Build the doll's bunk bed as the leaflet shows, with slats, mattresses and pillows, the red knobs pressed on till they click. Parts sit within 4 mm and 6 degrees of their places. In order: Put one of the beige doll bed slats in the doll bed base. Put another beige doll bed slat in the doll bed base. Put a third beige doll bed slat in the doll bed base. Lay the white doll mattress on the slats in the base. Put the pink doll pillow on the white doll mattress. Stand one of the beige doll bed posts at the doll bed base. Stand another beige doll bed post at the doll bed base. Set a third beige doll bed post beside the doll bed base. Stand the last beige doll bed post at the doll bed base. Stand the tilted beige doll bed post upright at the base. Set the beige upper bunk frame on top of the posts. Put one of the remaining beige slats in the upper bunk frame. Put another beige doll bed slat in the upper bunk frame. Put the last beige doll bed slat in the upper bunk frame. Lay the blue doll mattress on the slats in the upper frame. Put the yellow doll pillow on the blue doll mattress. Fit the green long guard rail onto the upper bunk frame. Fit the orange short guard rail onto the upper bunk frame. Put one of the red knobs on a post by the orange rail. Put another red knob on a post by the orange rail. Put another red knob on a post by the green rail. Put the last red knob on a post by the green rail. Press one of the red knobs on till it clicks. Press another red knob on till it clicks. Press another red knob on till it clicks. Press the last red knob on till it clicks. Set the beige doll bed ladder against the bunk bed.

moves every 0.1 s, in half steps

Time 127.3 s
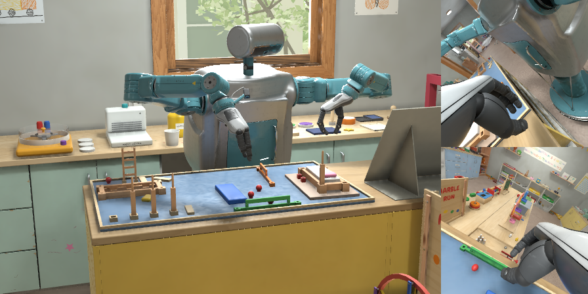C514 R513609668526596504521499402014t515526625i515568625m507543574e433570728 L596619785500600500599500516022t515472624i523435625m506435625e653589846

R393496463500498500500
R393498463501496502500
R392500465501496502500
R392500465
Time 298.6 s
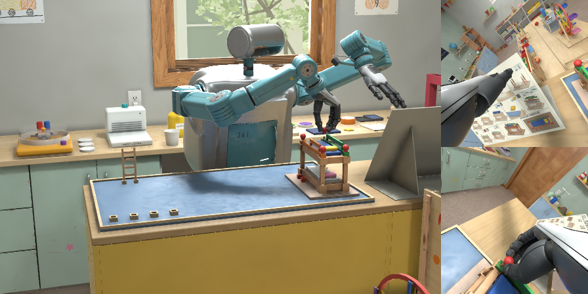C514 R581605735492600501593507536011t515533624i523560625m507558625e500587725 L619589730500600500441500581030t555396575i527357597m504347602e640558812

hold
hold
R500504500
R499508498
R499512498
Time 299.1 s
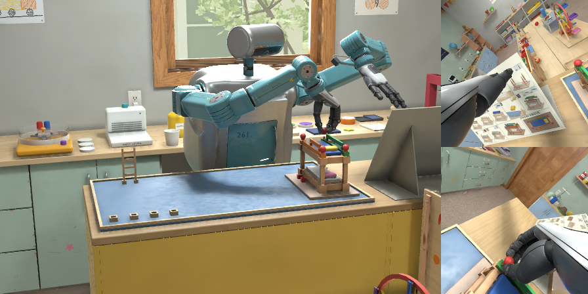C514 R581606734492600501593507536011t515533624i523560625m507558625e500588725 L619589730500600500441500581030t555396575i527357597m504347602e640558812

R500516500
R500516500
R500512500
R500506500
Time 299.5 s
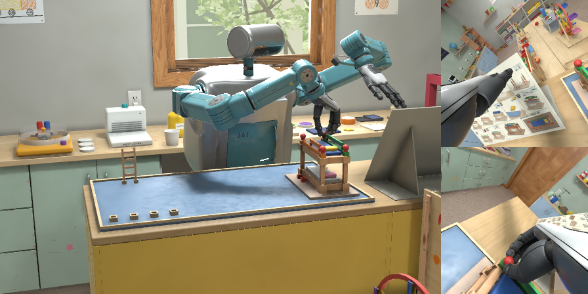C514 R581609735492600501593507536011t515533624i523560625m507558625e499589724 L619589730500600500441500581030t555396575i527357597m504347602e640558812

hold
hold
Rt500507498i499496499m500497499
Rt500502500i500499500m500499500
Rt500499500i500501500m500501500
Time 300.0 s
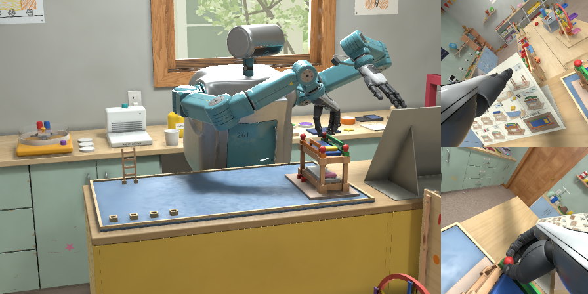C514 R581609735492600501593507536012t515532624i524561625m507558625e499590724 L619589730500600500441500581030t555396575i527357597m504347602e640558812

Rt500499500i500501500m500501500
Rt500498500i500502500m500502500
Rt500498500i500503500m500503500
Rt500495500i500505500m500507500
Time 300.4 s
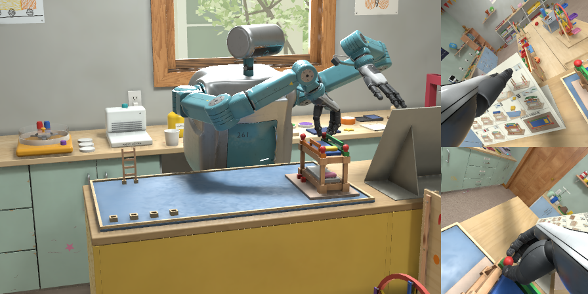C514 R581609735492600501593507536017t514530624i524563625m507561625e499590724 L619589730500600500441500581030t555396575i527357597m504347602e640558812

Rt500496500i500504500m500507500
hold
Rt501499500
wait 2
R500498500
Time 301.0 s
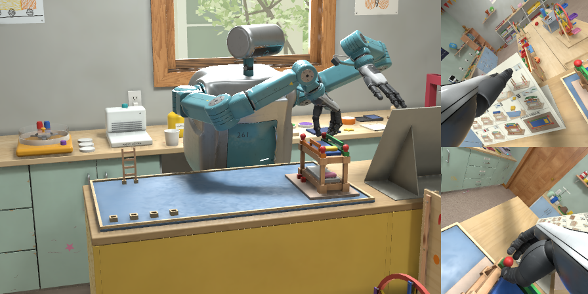C514 R581609735492600501593507536025t515527624i524566625m507567625e499590724 L619589730500600500441500581030t555396575i527357597m504347602e640558812

hold
R500496500
R500488500
R494476500
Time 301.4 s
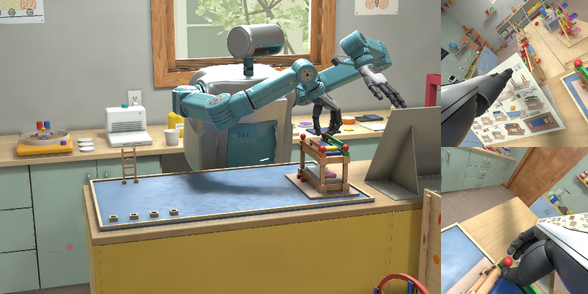C514 R581608734492600501593507536025t515527624i524566625m507567625e500589724 L619589730500600500441500581030t555396575i527357597m504347602e640558812

R477460499497500500500
R455450497496502498500
R425454497495502497500e436482476 L496492498
R404464497493502495500 L488488495497500500500
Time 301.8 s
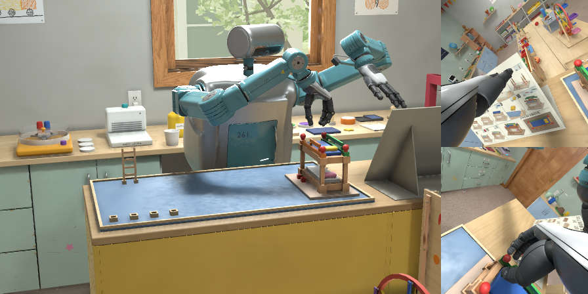C514 R572599734494600498593507535025t515527624i524566625m507567625e492585722 L619588730500600500441500581030t555396575i527357597m504347602e640558812

R391476494492502497500 L470494487489502496500
R388486494492502497500 L452510478483502493500
R388494494493502495500 L435526469476502491500e486496475
R387498496493500495500 L423540464472502490500e478496463
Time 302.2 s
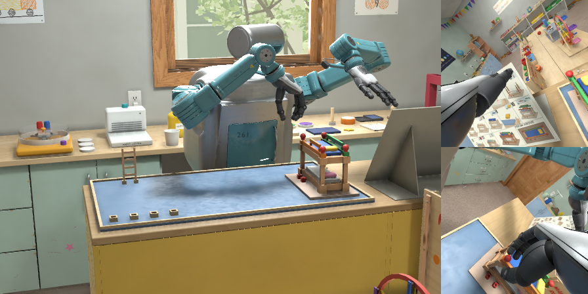C514 R552595733497600492594505533025t515527624i524566625m507567625e471587717 L612589726503600491442509581030t555396575i527357597m504347602e638557808

R387500496493500498500 L419546462471502488500
R390502496493502498500 L420550464471502488500
R390504496492502497500 L423554464472502490500
R388504494492502497500 L420556464471504491500e455516433
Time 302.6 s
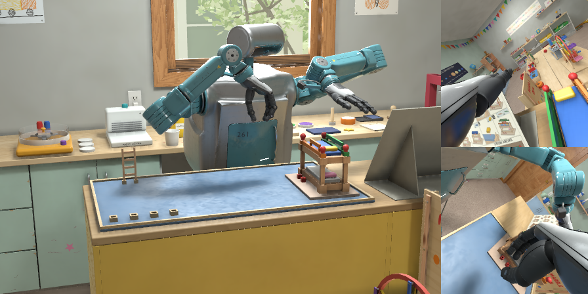C514 R526595732501599485595504532025t515527624i524566625m507567625e449591719 L593600717512594468445533577030t555396575i527357597m504347602e631559797

R388506494493502498500 L423558464472504490500
R388508494493502498500e383510552 L426558464472502490500
R387508496492500497500 L433560469476502491500
R387508496492500497500 L443556475481502493500
